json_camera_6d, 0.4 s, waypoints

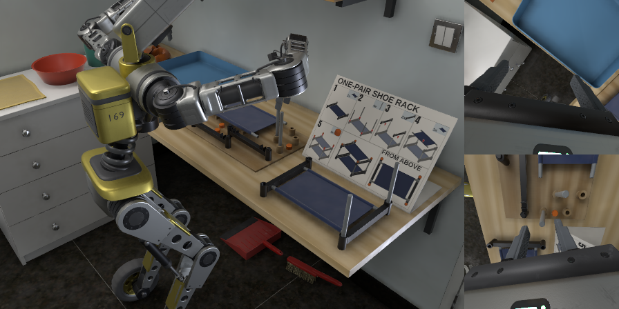R 168 -171 1458, -13 77 62, 59 -45 67, 45. L -319 -518 1888, 5 64 77, 90 30 -31, 110. Base. Camera 859, -1 -84 -55
{"right": {"position": [0.168, -0.171, 1.458], "rotation": [-0.799, -0.451, 0.396, 0.587, -0.449, 0.673], "gripper": 0.045}, "left": {"position": [-0.319, -0.518, 1.888], "rotation": [0.431, -0.708, 0.560, 0.901, 0.303, -0.310], "gripper": 0.110}, "base": [0.000, 0.000, 0.000]}

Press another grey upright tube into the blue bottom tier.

{"right": {"position": [0.167, -0.167, 1.463], "rotation": [-0.799, -0.455, 0.393, 0.587, -0.451, 0.672], "gripper": 0.045}, "left": {"position": [-0.319, -0.518, 1.888], "rotation": [0.431, -0.708, 0.560, 0.901, 0.303, -0.310], "gripper": 0.110}, "base": [0.000, 0.000, 0.000]}
